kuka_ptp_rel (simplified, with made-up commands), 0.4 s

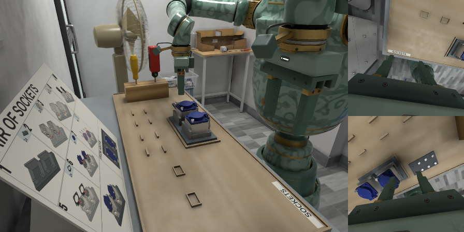R joints 109 32 -106 110 -113 91 -114, 445 -115 959, 1 1 -100, -28 -96 -1, 54. L joints 103 72 -82 118 142 -125 91, 409 340 1051, 0 -1 -100, 1 -100 1, 62. Torso joints 309. Base. Camera 699 623 1236, -26 -86 -44, -95 30 -2

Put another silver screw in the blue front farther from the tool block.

R: PTP_REL {A1 -0.60, A2 14.15, A3 -2.10, A4 4.76, A5 -3.31, A6 0.31, A7 12.56}
R: GRIP(16.9)
L: PTP_REL {A1 -0.01, A2 -0.06, A3 -0.01, A4 -0.06, A5 -0.01, A6 0.00, A7 0.00}
